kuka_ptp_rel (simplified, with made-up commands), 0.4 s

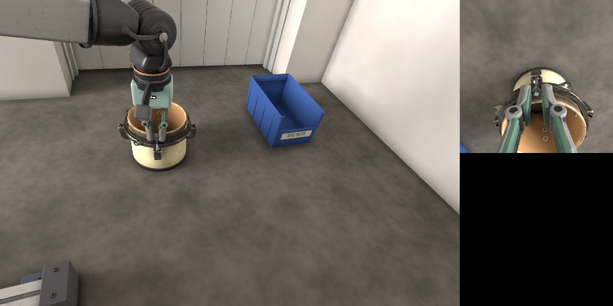R joints -22 75 246 250 0 -75 -53, 908 338 150, 0 0 -100, -96 27 0, 13. Torso joints 142. Base. Camera 859 -141 555, 32 65 -69, 94 -32 13

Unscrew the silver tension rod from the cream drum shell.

PTP_REL {A1 0.00, A2 0.00, A3 0.2, A4 0.0, A5 0.02, A6 -0.06, A7 48.79}
